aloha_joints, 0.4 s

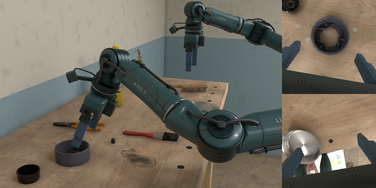R joints 110 47 -89 84 -78 107 -141, 498 -278 172, 0 0 -100, 0 -100 0, 110. L joints 76 24 -45 60 44 -94 28, 677 255 79, 40 6 -92, 13 -99 -1, 110. Torso joints 317. Camera 298 931 408, 31 -91 -28, -95 -32 1
[1.321, 0.411, -0.791, 1.051, 0.771, -1.646, 0.489, 1.00, 1.918, 0.821, -1.553, 1.466, -1.358, 1.862, -2.462, 1.00, 0.317]

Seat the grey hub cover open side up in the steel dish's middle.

[1.322, 0.400, -0.791, 1.020, 0.766, -1.622, 0.481, 1.00, 1.918, 0.821, -1.553, 1.466, -1.357, 1.862, -2.462, 1.00, 0.317]
